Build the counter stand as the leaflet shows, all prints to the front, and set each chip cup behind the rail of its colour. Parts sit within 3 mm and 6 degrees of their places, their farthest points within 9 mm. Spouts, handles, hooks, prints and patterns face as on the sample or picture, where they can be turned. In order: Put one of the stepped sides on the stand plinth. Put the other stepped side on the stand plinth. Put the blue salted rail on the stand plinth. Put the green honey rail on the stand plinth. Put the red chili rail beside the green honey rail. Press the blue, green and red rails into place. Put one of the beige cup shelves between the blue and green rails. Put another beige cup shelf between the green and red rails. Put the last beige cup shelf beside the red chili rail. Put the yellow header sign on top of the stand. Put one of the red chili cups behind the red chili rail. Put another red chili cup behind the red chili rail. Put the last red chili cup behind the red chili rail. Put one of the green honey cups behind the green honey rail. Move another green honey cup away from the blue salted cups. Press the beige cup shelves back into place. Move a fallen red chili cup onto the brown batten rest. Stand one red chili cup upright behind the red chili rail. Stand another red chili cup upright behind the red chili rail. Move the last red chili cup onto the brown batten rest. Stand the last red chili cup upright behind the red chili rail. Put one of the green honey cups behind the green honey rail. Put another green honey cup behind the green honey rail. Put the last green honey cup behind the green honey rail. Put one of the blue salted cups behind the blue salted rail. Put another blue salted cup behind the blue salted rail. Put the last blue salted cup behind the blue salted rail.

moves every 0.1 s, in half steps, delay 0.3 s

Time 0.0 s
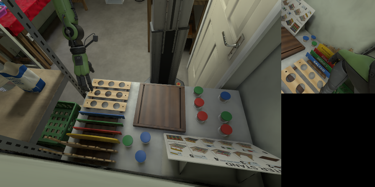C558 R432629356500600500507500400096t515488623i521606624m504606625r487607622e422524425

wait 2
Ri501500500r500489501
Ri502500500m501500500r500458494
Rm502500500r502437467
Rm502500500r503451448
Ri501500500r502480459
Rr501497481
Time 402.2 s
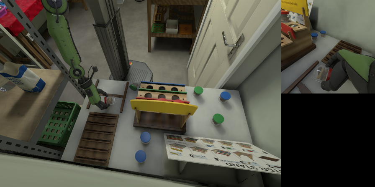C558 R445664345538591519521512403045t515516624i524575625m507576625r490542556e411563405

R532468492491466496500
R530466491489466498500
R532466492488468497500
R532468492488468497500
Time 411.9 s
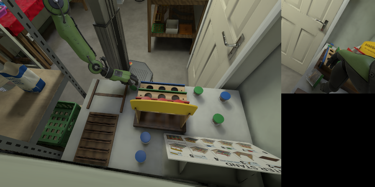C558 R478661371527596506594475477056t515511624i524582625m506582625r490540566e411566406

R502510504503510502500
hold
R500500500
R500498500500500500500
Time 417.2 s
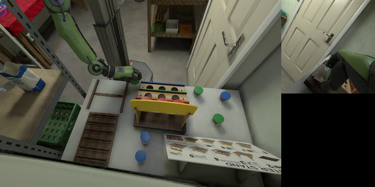C558 R486647369541591501590459516045t515516624i524576625m506576625r490543556e416561400

R535472482473484483500
R536476478473486483500
R537478476470490483500
R535480475468494484500
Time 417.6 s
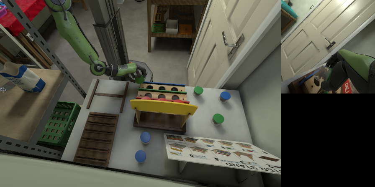C558 R493641365552585491582454536045t515516624i524576625m506576625r490543556e419560399

R534482477468496484500
R532486476468498484500
R532488476467500486500
R532492476465502487500
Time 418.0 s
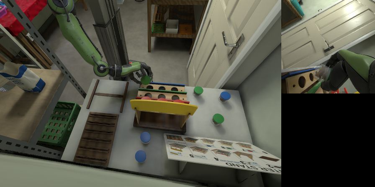C558 R501636359562575477574455551045t515516624i524576625m506576625r490543556e421563399

R530494476467504488500
R530498476467506488500
R529502478467506488500
R526506481466508490500
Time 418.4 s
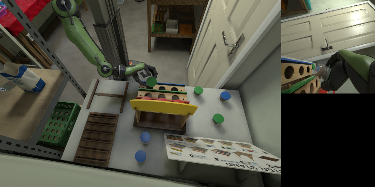C558 R508634353568561460570461560045t515516624i524576625m506576625r490543556e423568400

R526512481467510493500
R524516482466510494500
R521518485466510497500
R520520487465510499500
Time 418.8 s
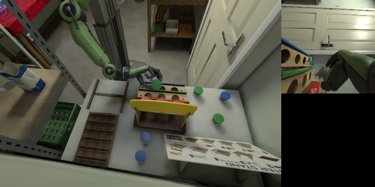C558 R513634348570544443571472565045t515516624i524576625m506576625r490543556e426576403

R519522489467510500500
R515522491468510501500
R512522493472508503500
R508518495478506505500
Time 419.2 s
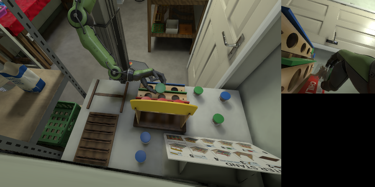C558 R518638345565527429575487565045t515516624i524576625m506576625r490543556e431584407

R504512498486504503500
R503504499493502503500
hold
R500500500500500500500
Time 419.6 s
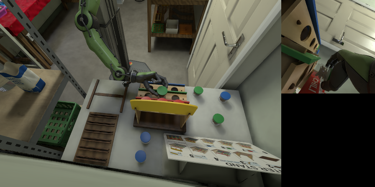C558 R519641343562517423578499562045t516516624i524576625m506576625r490543556e434588410

hold
hold
hold
R502508501498502499500
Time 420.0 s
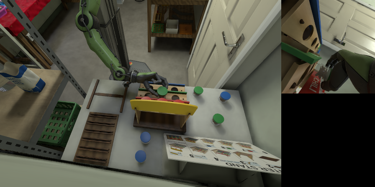C558 R519641343561516423578500562045t516516624i524576625m506576625r490543556e434588410

R503518502497506501500
R503520502498506499500
R502516501498504499500
R501514503498504499500
R501512503498502499500
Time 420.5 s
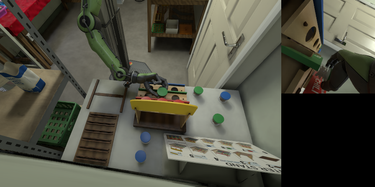C558 R520644343559515421580500560045t516516624i524576625m506576625r490543556e436591412

hold
R500504500
R500502500500500500500
hold
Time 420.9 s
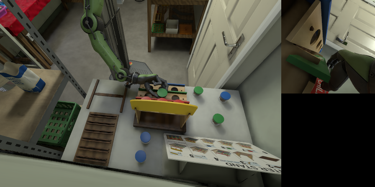C558 R520646344558514420581500558045t515516624i524576625m506576625r490543556e438593413

hold
Rt501506500i500497500m499497499
Rt501500500i501500500m500499500
Rt500499500i500501500m500502500
Rt500498500i500503500m501503500
Rt500497500i500504500m500504500
Rt500496500i500504500m500504500
Rt500498500r500498504
Rr500497506
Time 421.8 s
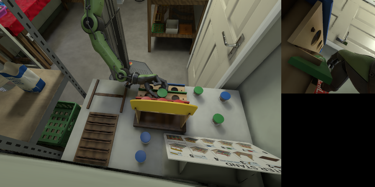C558 R520646343558514420581500558051t515513624i524579625m507580625r490543556e438593414

R499496502500498500500r500498508
R495490504502496501500
R490482508502492504500r500500504
R487476513504488505500
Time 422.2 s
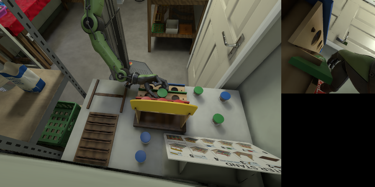C558 R520646344558514420581500559056t515511624i524581625m506582625r490540562e438593413

R487474516503488507500
R490476515505488508500
R498480511505494510500
R507486507503500514500
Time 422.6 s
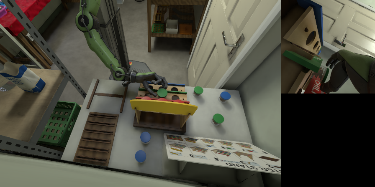C558 R517642346563518424577501564056t515511624i524581625m506582625r490540566e432588411

R517486504500504514500
R521486504500508514500
R527482506503510514500
R534478510504514512500
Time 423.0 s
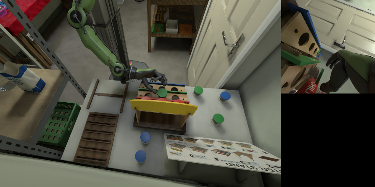C558 R518639348562525426576506565056t515511624i524581625m506582625r490540566e427582408

R540472512503516509500
R543468514505518508500
R545466515504520505500
R546464518505522503500
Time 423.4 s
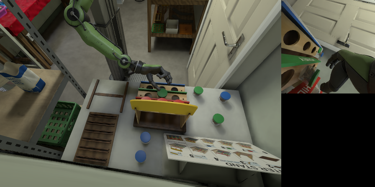C558 R525635349552532421581512558056t515511624i524581625m506582625r490540566e427579406

R546462520507524500500
R547458523508524498500
R549456524508524495500
R549454527509524494500
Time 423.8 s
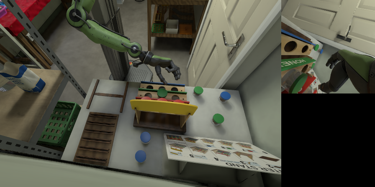C558 R534628352538536415589512545056t515511624i524581625m506582625r490540566e430582406

R551452531512524493500
R553450532513524494500
R554448535516524494500
R554446537518522495500
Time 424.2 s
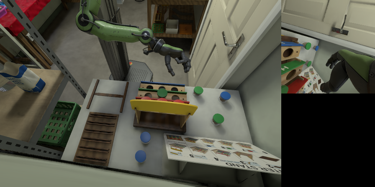C558 R543618358525541412595506529056t515511624i524581625m506582625r490540566e438589410

R554448537518520495500
R551450535518516498500
R540460530516512498500
R526470522513508499500
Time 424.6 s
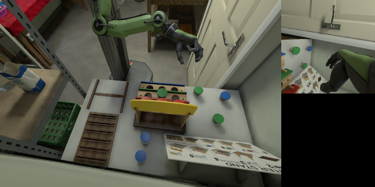C558 R554608365512550415599499514056t515511624i524581625m506582625r490540566e455598416

R514484511508506498500
R506492506
hold
R500500500
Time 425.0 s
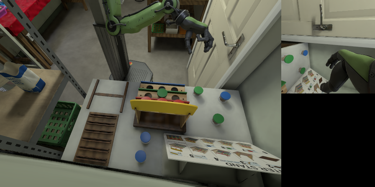C558 R560602370507558419600497507056t515511624i524581625m506582625r490540566e467600419

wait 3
R498500499 B500500498
B500500490
B500500477
R497500501 B500500463
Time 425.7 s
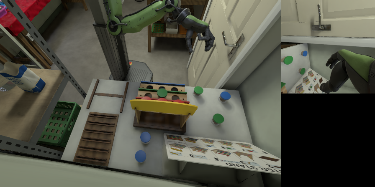C558 R560602370507559419600497506056t515511624i524581625m506582625r490540566e467600419

R496500500 B500500452
B500500442
R498500499 B500500434
B500500428
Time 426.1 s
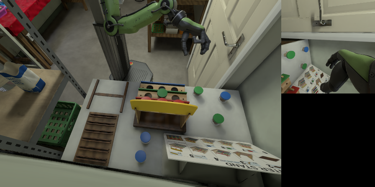C558 R549602363501558419600497499056t515511624i524581625m506582625r490540566e458600419

B500500423
B500500420
B500500419
B500500421
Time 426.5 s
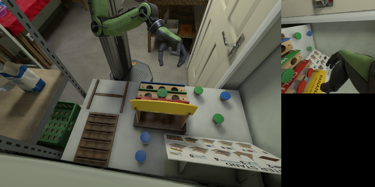C558 R518602348485558420598497479056t515511624i524581625m506582625r490540566e438600420

B500500424
B500500430
B500500436
B500500446
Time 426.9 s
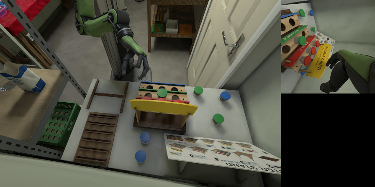C558 R478602338467558426590497457056t515511624i524581625m506582625r490540566e418600427

B500500456
B500500468
R502498500 B500500480
R504498499 B501500492
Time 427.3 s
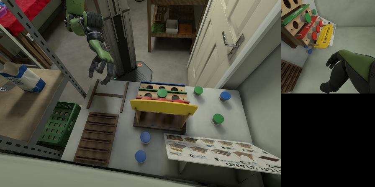C558 R447602337455558433582497442056t515511624i524581625m506582625r490540566e404600434

B508500499
B520500501
R503502495 B535500501
B547500501
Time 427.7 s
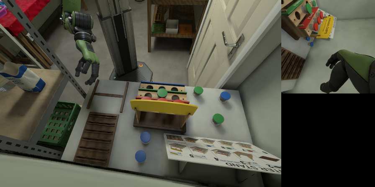C558 R438601337451558435579497438056t515511624i524581625m506582625r490540566e402600435

B556500501
B562500501
B564500501
B563500501
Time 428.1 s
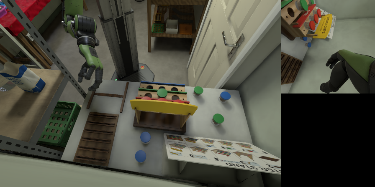C558 R446601324452558435579497438056t515511624i524581625m506582625r490540566e411600419

B559500500
B553500500
B542500500
B530500500
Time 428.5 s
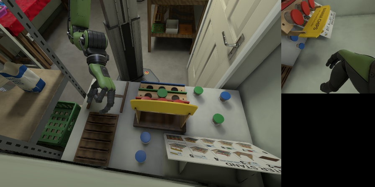C558 R460602300452558435579497439056t515511624i524581625m506582625r490540566e424600396

B515500500
B505500503
B499500512
B499500525
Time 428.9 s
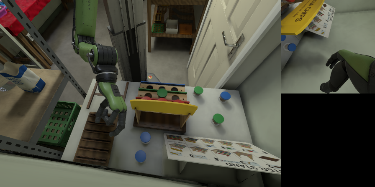C558 R468602286451559435579497439056t515511624i524581625m506582625r490540566e431600384

R504502499 B500500539
B500500549
R506502497 B500500559
B500500567
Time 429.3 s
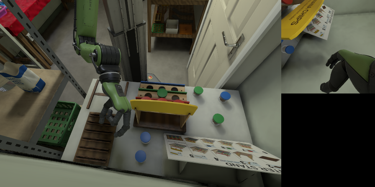C558 R475601286455558433582497442056t515511624i524581625m506582625r490540566e436600382

R502496504500500500500 B500500574
B500500577
B500500580
B500500581
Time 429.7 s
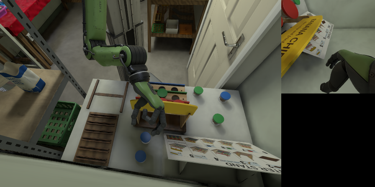C558 R507602287467559426591497458056t515511624i524581625m506582625r490540566e452600374

B500500580
B500500576
B500500570
R500500500 B500500561
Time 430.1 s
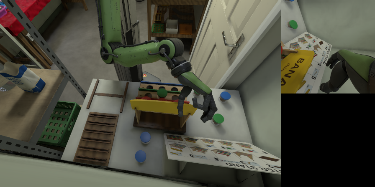C558 R547602297485559420598497480056t515511624i524581625m506582625r490540566e474600369

B500500552
R498500499 B500500542
B500500530
R497500501 B500500517
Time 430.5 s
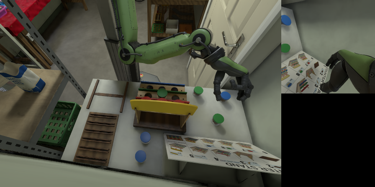C558 R578601313501559419600497499056t515511624i524581625m506582625r490540566e491600368

hold
R497500498
hold
hold
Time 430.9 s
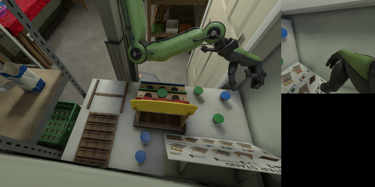C558 R589601320507559419600497507056t515511624i524581625m506582625r490540566e496600369

hold
R500504500504502498500
R498512499508506495500
R498522496515512491500
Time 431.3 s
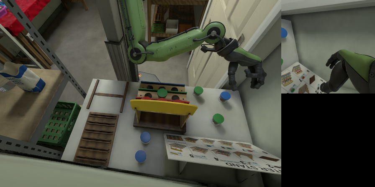C558 R589601320507558419600497506056t515511624i524581625m506582625r490540566e496600369

R498530496522516488500
R499538497526520486500
R499542497529522485500
R498542496529522485500
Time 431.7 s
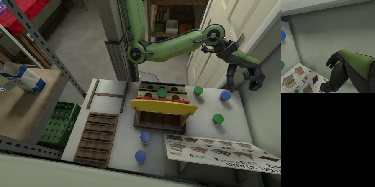C558 R588606319505566425600491498056t515511624i524581625m506582625r490540566e495600369

R498540496527524484500
R498540496527524484500
R499540494525524483500
R500540496525524483500
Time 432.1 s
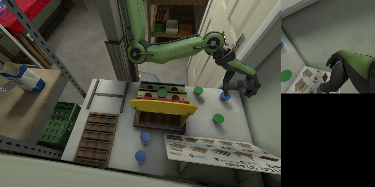C558 R588615319502580439596482479056t515511624i524581625m506582625r490540566e496601370

R500542496527526484500
R500540496525526483500
R502540494525526483500
R502542494525526483500
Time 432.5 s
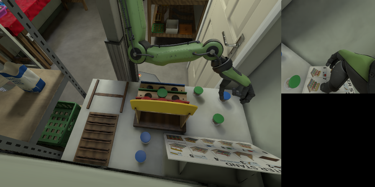C558 R588624319502590455588477459056t515511624i524581625m506582625r490540566e496601370

R502540494524526485500
R502540494523526484500
R502540494523526484500
R503540495523528484500
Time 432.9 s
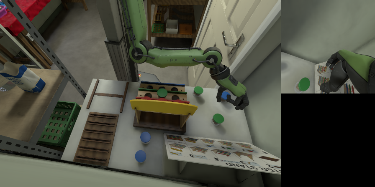C558 R588633318506596472576477439056t515511624i524581625m506582625r490540566e498601371

R504538493524528485500
R504538493523528484500
R503540492521528485500
R500540493521528485500
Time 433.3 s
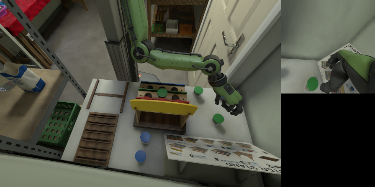C558 R589642317514598486559481422056t515511624i524581625m506582625r490540566e500602372

R503538492521530485500
R503538492521530485500
R504538493521530485500
R502538494521530485500
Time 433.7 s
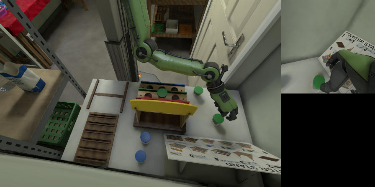C558 R590650316523597498539489409056t515511624i524581625m506582625r490540566e503602373

R502538494520530487500
R499534494518528488500
R500528496515524491500
R499520497512518493500
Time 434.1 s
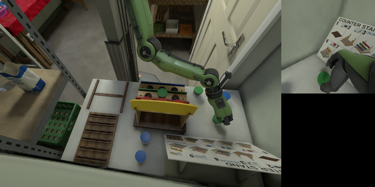C558 R591658315533594507518501402056t515511624i524581625m506582625r490540566e507601374

R500514500508512495500
R498506499
hold
hold
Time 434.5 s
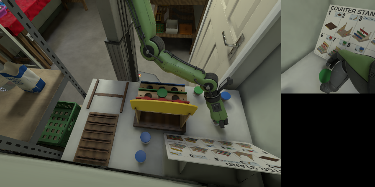C558 R592663315540591510504509400056t515511624i524581625m506582625r490540566e510600374

hold
R501504498
R504510498
R504518498
R503522499501500498500
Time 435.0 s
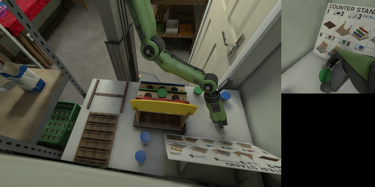C558 R592663315540591510504509400056t515511624i524581625m506582625r490540566e510600374

R500518500
R500514500
hold
hold
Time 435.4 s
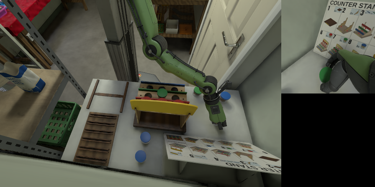C558 R592667314541591511504510401056t515511624i524581625m506582625r490540566e513599374

hold
Rt500505500i500495500m500495500
hold
Rt500505500i500495500m500495500
Rt500504500i500495500m500495500
